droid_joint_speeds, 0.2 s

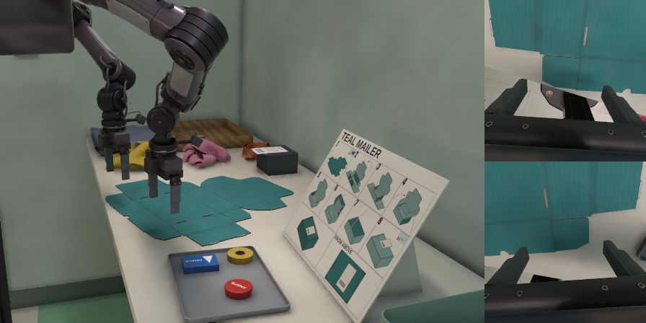R joints 51 48 -99 108 -57 -34 141, 302 -162 86, 0 5 -100, 0 -100 -5, 105. L joints 64 39 -115 108 -52 -30 152, 302 129 87, 0 -5 -100, 0 -100 5, 105. Torso joints 924. Base. Camera -249 -1268 535, 56 78 -27, 82 -58 1

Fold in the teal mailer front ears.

[-0.16, -0.26, -0.26, -0.56, 0.56, 0.06, -0.38, 0.05, -0.25, -0.27, -0.21, -0.57, 0.50, 0.05, -0.32, 0.05, 0.001, 0.000, 0.000, 0.00]
